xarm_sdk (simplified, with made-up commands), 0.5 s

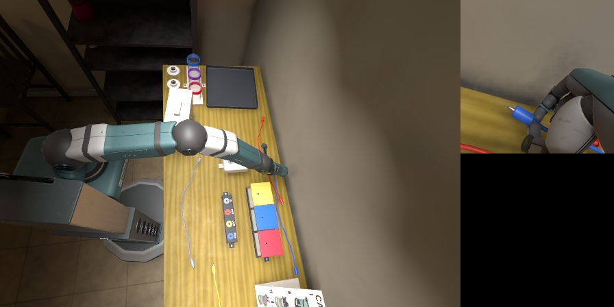R 195 -726 837, 24 -4 -97, -17 -99 0, 0, tips 18 35 107, 19 51 108, 7 44 63. Base. Camera -170 -386 1818, 40 -11 -91, 6 -99 14
arm.set_servo_cartesian([195.0, -726.0, 837.2, 180.0, -14.3, -9.7])
arm.set_gripper_position(0)
arm.move_thumb(17.7, 34.5, 106.5)
arm.move_index(19.2, 50.9, 107.6)
arm.move_middle(6.5, 44.5, 63.2)
base.move(0.0, 0.0, 0.0)

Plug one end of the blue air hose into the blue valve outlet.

arm.set_servo_cartesian([205.2, -708.2, 898.6, 178.4, -11.4, -4.2])
arm.move_thumb(18.9, 42.7, 101.9)
arm.move_index(21.5, 42.0, 102.6)
arm.move_middle(6.5, 44.6, 63.3)
base.move(-0.1, 0.0, 0.0)
